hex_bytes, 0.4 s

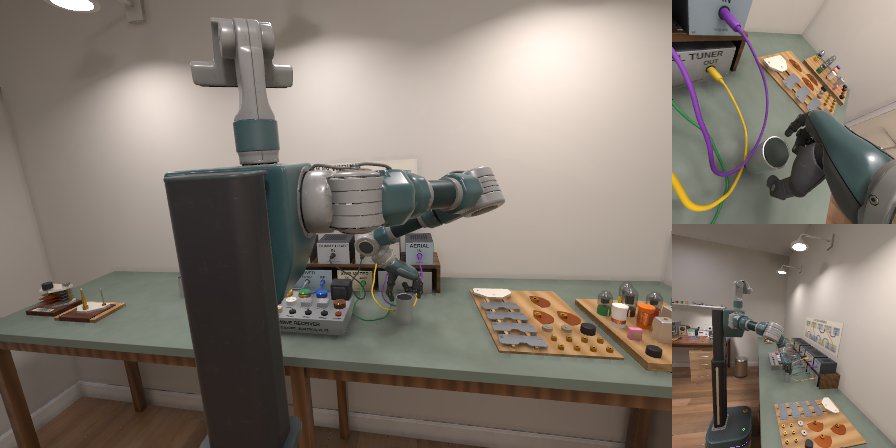R 187 441 915, 1 100 1, 100 -1 7, 46, tips 14 5 121, 15 89 122, 6 43 75, -10 40 66, -21 39 60. Base. Camera 529, -1 21 98, 100 6 0

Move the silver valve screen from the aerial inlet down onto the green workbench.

74080170280080080085A800800800800800800800800800800800800800800800800800800
